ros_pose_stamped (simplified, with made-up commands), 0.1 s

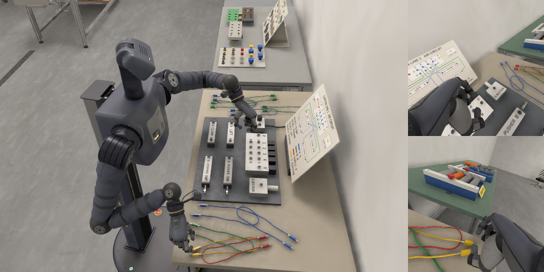R 350 -297 60, 37 3 -93, 16 -99 3, 12, tips 17 27 107, 18 66 108, 6 44 74, -10 42 64, -21 39 59. L 441 201 241, -6 -34 -94, -99 17 0, 11, tips 17 -28 106, 18 -66 108, 6 -44 74, -10 -40 66, -21 -39 60. Base. Camera 649 -961 1250, -24 71 -66, 96 29 -4
right_pose: {position: {x: 0.3501, y: -0.2972, z: 0.0600}, orientation: {x: -0.979, y: -0.082, z: -0.188, w: 0.002}}
right_gripper: {position: 0.0124}
right_thumb: {thumb_x: 0.0170, thumb_y: 0.0275, thumb_z: 0.1073}
right_index: {index_x: 0.0181, index_y: 0.0660, index_z: 0.1080}
right_middle: {middle_x: 0.0064, middle_y: 0.0437, middle_z: 0.0738}
right_ring: {ring_x: -0.0099, ring_y: 0.0417, ring_z: 0.0635}
right_little: {little_x: -0.0213, little_y: 0.0391, little_z: 0.0589}
left_pose: {position: {x: 0.4409, y: 0.2009, z: 0.2412}, orientation: {x: 0.634, y: -0.754, z: 0.111, w: 0.134}}
left_gripper: {position: 0.0114}
left_thumb: {thumb_x: 0.0174, thumb_y: -0.0284, thumb_z: 0.1063}
left_index: {index_x: 0.0176, index_y: -0.0659, index_z: 0.1076}
left_middle: {middle_x: 0.0063, middle_y: -0.0436, middle_z: 0.0741}
left_ring: {ring_x: -0.0099, ring_y: -0.0402, ring_z: 0.0662}
left_little: {little_x: -0.0212, little_y: -0.0392, little_z: 0.0598}
base: {forward: 0.0000, left: 0.0000, turn_left: 0.000}

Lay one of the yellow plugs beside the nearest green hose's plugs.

right_pose: {position: {x: 0.3633, y: -0.2998, z: 0.0436}, orientation: {x: -0.975, y: -0.178, z: -0.128, w: -0.043}}
right_gripper: {position: 0.0142}
right_thumb: {thumb_x: 0.0170, thumb_y: 0.0267, thumb_z: 0.1064}
right_index: {index_x: 0.0179, index_y: 0.0670, index_z: 0.1080}
right_middle: {middle_x: 0.0064, middle_y: 0.0438, middle_z: 0.0733}
right_ring: {ring_x: -0.0100, ring_y: 0.0416, ring_z: 0.0639}
right_little: {little_x: -0.0211, little_y: 0.0392, little_z: 0.0592}
left_pose: {position: {x: 0.4410, y: 0.2010, z: 0.2410}, orientation: {x: 0.634, y: -0.754, z: 0.110, w: 0.134}}
left_gripper: {position: 0.0115}
left_thumb: {thumb_x: 0.0174, thumb_y: -0.0278, thumb_z: 0.1061}
left_index: {index_x: 0.0175, index_y: -0.0659, index_z: 0.1076}
left_middle: {middle_x: 0.0063, middle_y: -0.0434, middle_z: 0.0748}
left_ring: {ring_x: -0.0099, ring_y: -0.0400, ring_z: 0.0666}
left_little: {little_x: -0.0209, little_y: -0.0392, little_z: 0.0604}
